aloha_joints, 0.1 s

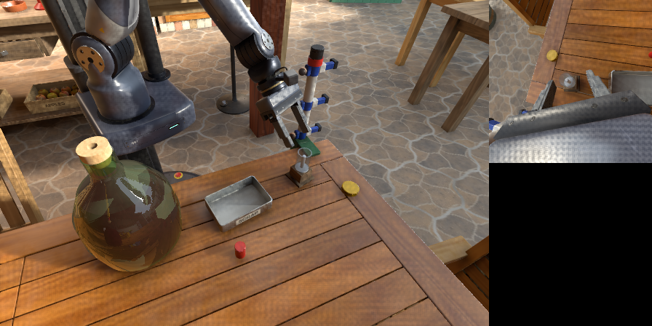R joints -43 37 105 -80 19 -75, 475 286 161, 61 13 -78, 20 -98 0, 62. Torso joints 514. Camera 799 -119 588, -55 41 -72, 61 80 -1
[-0.745, 0.644, 1.833, -1.393, 0.333, -1.315, 0.57, 0.514]

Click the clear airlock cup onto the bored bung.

[-0.759, 0.789, 1.769, -1.685, 0.328, -1.032, 0.57, 0.514]
